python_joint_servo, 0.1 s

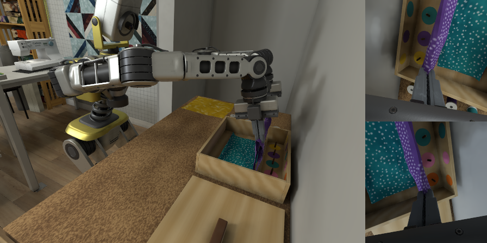R joints 107 9 -107 52 -81 76 -45, 631 -80 948, 31 -2 -95, 95 -5 31, 2. L joints 97 15 -85 52 81 -84 -56, 642 117 947, 31 -1 -95, -95 5 -31, 2. Torso joints 313. Base. Camera 610 -636 1241, -34 83 -44, 91 40 5
right.servo_j([1.860, 0.156, -1.876, 0.911, -1.407, 1.325, -0.783])
right.gripper.move(0.002)
left.servo_j([1.684, 0.257, -1.489, 0.910, 1.410, -1.467, -0.972])
left.gripper.move(0.002)
torso.move(0.313)
base.move(0.000, 0.000, 0.000)

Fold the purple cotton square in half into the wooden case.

right.servo_j([1.858, 0.162, -1.878, 0.924, -1.411, 1.319, -0.776])
left.servo_j([1.681, 0.260, -1.490, 0.920, 1.407, -1.465, -0.965])
left.gripper.move(0.001)
